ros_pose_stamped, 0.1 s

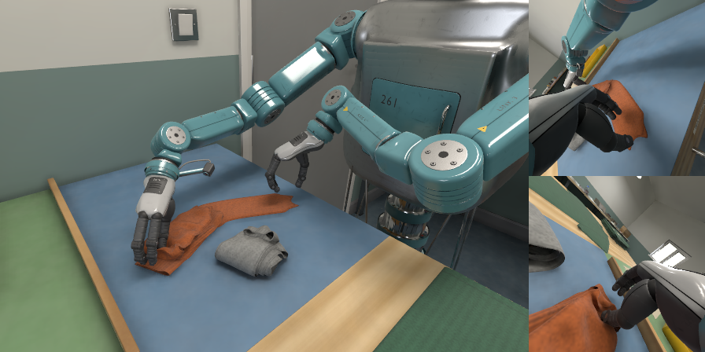R 688 -115 829, 24 22 -95, 58 75 32, 43, tips 15 18 124, 21 76 125, 4 76 126. L 353 -141 854, 4 -1 -100, -94 34 -4, 44, tips 15 -17 125, 21 -76 125, 4 -77 126. Base. Camera 775 344 1216, -52 -71 -47, -81 58 2
right_pose: {position: {x: 0.6882, y: -0.1146, z: 0.8292}, orientation: {x: 0.324, y: 0.932, z: 0.143, w: 0.077}}
right_gripper: {position: 0.0430}
right_thumb: {thumb_x: 0.0150, thumb_y: 0.0181, thumb_z: 0.1240}
right_index: {index_x: 0.0207, index_y: 0.0760, index_z: 0.1255}
right_middle: {middle_x: 0.0039, middle_y: 0.0762, middle_z: 0.1257}
left_pose: {position: {x: 0.3529, y: -0.1408, z: 0.8540}, orientation: {x: -0.573, y: 0.819, z: -0.014, w: 0.013}}
left_gripper: {position: 0.0442}
left_thumb: {thumb_x: 0.0151, thumb_y: -0.0173, thumb_z: 0.1246}
left_index: {index_x: 0.0214, index_y: -0.0762, index_z: 0.1253}
left_middle: {middle_x: 0.0039, middle_y: -0.0767, middle_z: 0.1257}
base: {forward: 0.0000, left: 0.0000, turn_left: 0.000}

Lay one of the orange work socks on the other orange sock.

right_pose: {position: {x: 0.6902, y: -0.1122, z: 0.8382}, orientation: {x: 0.324, y: 0.932, z: 0.142, w: 0.076}}
right_gripper: {position: 0.0507}
right_thumb: {thumb_x: 0.0150, thumb_y: 0.0109, thumb_z: 0.1232}
right_index: {index_x: 0.0205, index_y: 0.0760, index_z: 0.1257}
right_middle: {middle_x: 0.0039, middle_y: 0.0766, middle_z: 0.1259}
left_pose: {position: {x: 0.3530, y: -0.1409, z: 0.8539}, orientation: {x: -0.573, y: 0.819, z: -0.014, w: 0.013}}
left_gripper: {position: 0.0447}
left_thumb: {thumb_x: 0.0152, thumb_y: -0.0167, thumb_z: 0.1246}
left_index: {index_x: 0.0215, index_y: -0.0761, index_z: 0.1255}
left_middle: {middle_x: 0.0038, middle_y: -0.0768, middle_z: 0.1257}
